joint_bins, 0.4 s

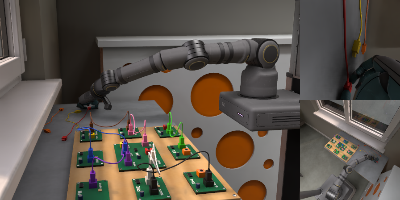R joints -12 86 -51 41 -4 32 15, 689 -198 802, -13 -72 -68, 98 -18 0, 6, tips 15 26 90, 15 54 92, 5 36 62. Torso joints 511. Base. Camera 660 1149 1133, -16 -96 -22, -99 16 -1

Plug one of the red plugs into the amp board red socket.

128 128 128 128 128 128 128 4 128 128 128 129 124 128 128 128 128 128 128 128 128
